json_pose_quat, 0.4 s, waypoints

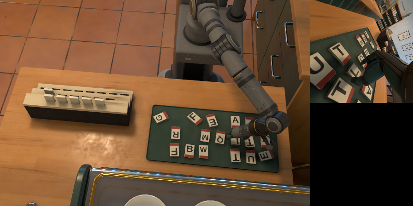R 532 160 29, -20 -1 -98, 6 -100 0, 27, tips 12 12 105, 13 67 106, 6 37 62. Base. Camera 1171 -79 1334, -51 -6 -86, -10 99 -1
{"arm": {"position": [0.532, 0.160, 0.029], "rotation": [0.003, 0.995, 0.029, -0.098], "gripper": 0.027, "thumb": [0.012, 0.012, 0.105], "index": [0.013, 0.067, 0.106], "middle": [0.006, 0.037, 0.062]}, "base": [0.000, 0.000, 0.000]}

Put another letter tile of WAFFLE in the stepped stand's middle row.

{"arm": {"position": [0.536, 0.160, 0.016], "rotation": [0.003, 0.995, 0.029, -0.097]}}
